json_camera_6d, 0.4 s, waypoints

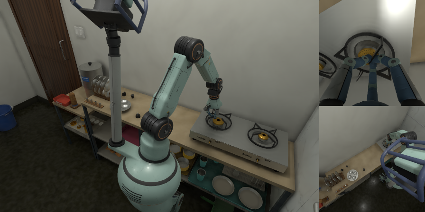R 364 69 1219, 18 81 56, -21 -53 82, 0, tips 0 -8 146, 6 5 144, -4 5 145. Base. Camera 917, 1 -81 -58
{"arm": {"position": [0.364, 0.069, 1.219], "rotation": [-0.962, 0.262, -0.077, -0.210, -0.527, 0.823], "gripper": 0.000, "thumb": [0.000, -0.008, 0.146], "index": [0.006, 0.005, 0.144], "middle": [-0.004, 0.005, 0.145]}, "base": [0.000, 0.000, 0.000]}

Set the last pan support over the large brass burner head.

{"arm": {"position": [0.364, 0.082, 1.227], "rotation": [-0.964, 0.253, -0.077, -0.203, -0.520, 0.830], "gripper": 0.047, "thumb": [0.000, 0.026, 0.119], "index": [-0.029, -0.017, 0.106], "middle": [0.032, -0.019, 0.103]}, "base": [0.000, 0.000, 0.000]}
